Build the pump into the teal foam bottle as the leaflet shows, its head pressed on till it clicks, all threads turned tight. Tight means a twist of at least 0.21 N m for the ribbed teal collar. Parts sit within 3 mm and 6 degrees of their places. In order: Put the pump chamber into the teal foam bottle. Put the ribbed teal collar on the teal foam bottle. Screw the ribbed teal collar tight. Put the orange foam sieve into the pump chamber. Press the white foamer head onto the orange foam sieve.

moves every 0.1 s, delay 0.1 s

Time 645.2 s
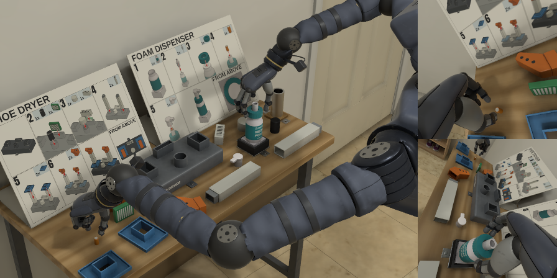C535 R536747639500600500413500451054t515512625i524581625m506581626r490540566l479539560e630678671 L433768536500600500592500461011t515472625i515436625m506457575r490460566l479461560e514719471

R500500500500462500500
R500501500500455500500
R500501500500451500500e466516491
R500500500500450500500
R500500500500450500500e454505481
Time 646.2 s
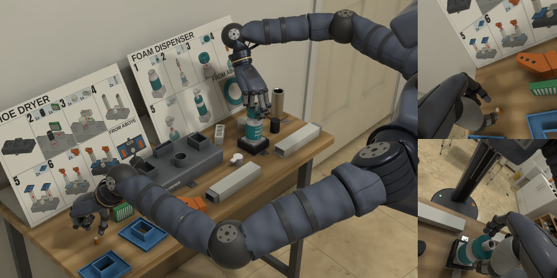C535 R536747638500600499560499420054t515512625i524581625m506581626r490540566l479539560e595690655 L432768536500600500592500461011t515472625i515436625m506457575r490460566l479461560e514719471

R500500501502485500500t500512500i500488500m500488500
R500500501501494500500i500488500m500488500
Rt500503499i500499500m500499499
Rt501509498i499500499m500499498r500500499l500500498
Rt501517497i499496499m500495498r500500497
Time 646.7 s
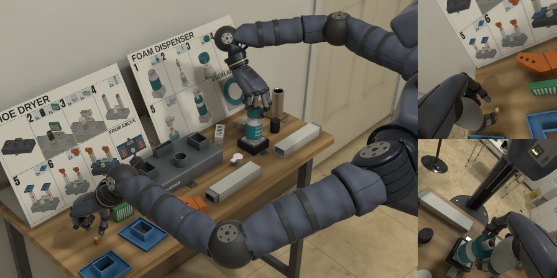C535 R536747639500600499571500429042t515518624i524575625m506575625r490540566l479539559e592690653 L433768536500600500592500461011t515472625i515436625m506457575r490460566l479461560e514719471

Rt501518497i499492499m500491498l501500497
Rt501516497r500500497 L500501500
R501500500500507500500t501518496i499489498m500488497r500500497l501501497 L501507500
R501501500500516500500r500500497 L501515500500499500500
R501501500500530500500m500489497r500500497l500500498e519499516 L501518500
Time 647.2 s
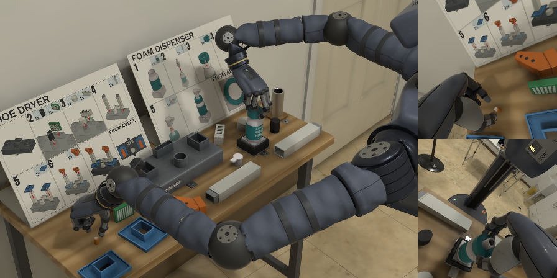C535 R536747638500600500558500418039t515520624i524573625m506574625r490540560l479540555e594691655 L433772536500600500593500462011t515472625i515436625m506457575r490460566l479461560e515720472

R500501500500542500500r500501497l500500498 L500516500t500495499i500503500
R500501501500549500500 L500509500t500493499i500504500
R501501501500551500500r500501498l500501498e543496525 Lt500494500i500505500
R501501500500551500500 Lt500496500i500505500
R501500500500550501500 Lt500497500i500505500
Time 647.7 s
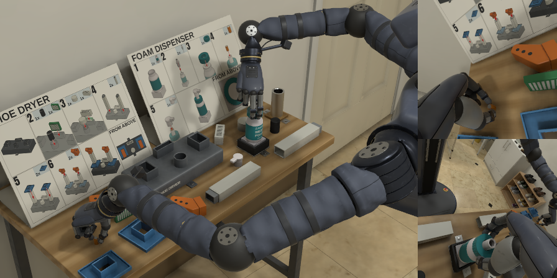C535 R536748639501600501480501402039t514519624i524573625m506574625r490541557l479540552e614689667 L433776536500600500593500462002t515466624i516440626m506457575r490460566l479461560e515722472

R501500500500549501500t503519496r499501499l500501499e542488514 Lt500496500i500505500
R501501500500548501500 Lt501495498i501505498m500500499r500500499
R500501500500543501500e525478504 Lt502488496i502512495m500500497r500500497l500500498
R500500500499536501500t503519496r500501499e514472499 Lt502481493i503517492l501500497
R501500500500532500500 Lt502482493m500500497r500500497
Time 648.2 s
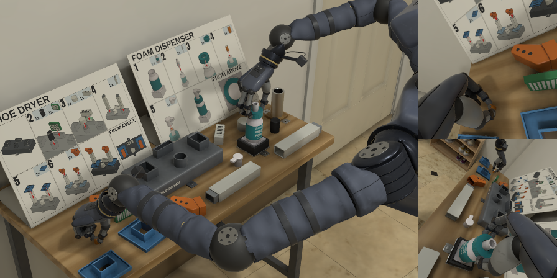C535 R536748639500600500414500448039t514519624i524573625m506574625r490542556l478541551e630679671 L433775536500600500593500462000t515464624i516444625m506457572r490460564l479461558e515722472

R501500500500531500500 Lt502482493m500500497r500500497l501499497
R501501499500529500500e499481495 Lm500500497r500500497
R501501499500528500500e499497499 Lm500500497r500500497l500500498
R501501500500529499500e499512503 Lm500500497r500500497l500500498
R500501501500536499500e495525505
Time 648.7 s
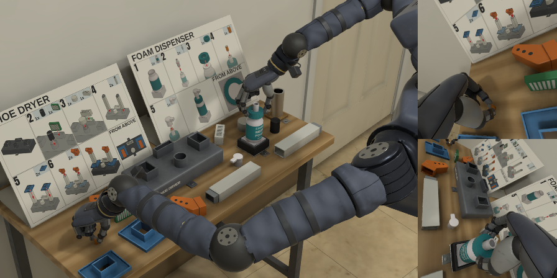C535 R536748638500600499400500507039t515519624i524573625m506574625r490543556l478541551e630673670 L433775536500600500593500462000t515463624i516443625m506456567r490460559l479460554e515722472

R500501501501543500500e484524501 Lm500500497r500499498l500499498
R500501501501548500500 L500493500
R500501500500550499500 L500484500m500500497r500499498l500499498
R500501499500551499500e458499485 L505472505500502500500
R500501500500551499500 L512464512500505500500e497485494
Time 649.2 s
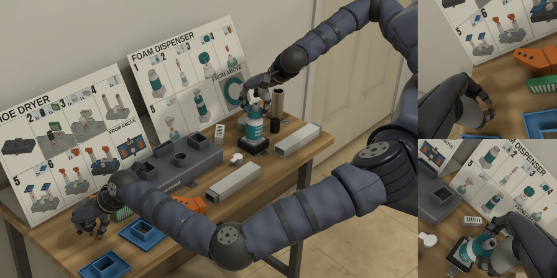C535 R536748639499600499436500577039t515519624i524573625m506574625r490543556l478541551e616679667 L434769537500600500592500461000t515463624i516443625m506456564r491459557l478459551e515719471

R501501500500551499500t504519496r500501500e456496477 L522465521500508500500i503517493m500499499r499499499l500499499
R501501500500551499500 L530470529499511499500
R501501500500551498500e463504476 L534474533500513499500
R501501499500551498500e466494473 L534475535500513500500r500498500
R501501499500551498500e469485470 L534476534500513500500
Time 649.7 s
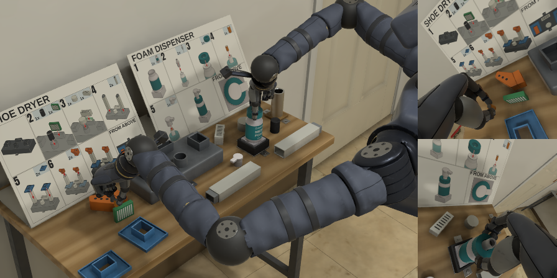C535 R536748639499600500525500597039t516519624i524573625m506573625r490543556l478541551e596678654 L449753552499600500583500444000t515463624i516443625m506455563r490458556l478458551e513715471

R500501500500551499500e474487472 L534475534500513499500
R500500500500549499500t501520496m500492498e479492476 L534476533500512499500
R501501500499546500500e482495480 L533477533500512500500
R501501499499539500500e485483475 L532477533500512500500
R501501499500529499500t501519496i498492499e485474467 L533476534500512499500
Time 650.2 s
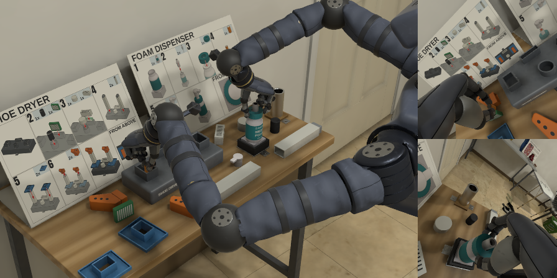C535 R536748639500600500590500543039t516519624i524573625m506573625r490543556l478541551e585671641 L467740570499600500567500426000t515463624i516443625m506455563r490457556l478458550e510712478

R500500500500517500500t500509498i499496499m500496499e489480474 L534475533500513499500
R500500500500508500500t500499500i501500500m500501500 L535475533500513500500
Rt500498500i500501500m500501500 L534475534500512500500
R501501501499500500500t501498500i500503500m500502500 L532477533500512499500
R500500500499495500500t501497500i500504500m500504500 L526482526500510499500
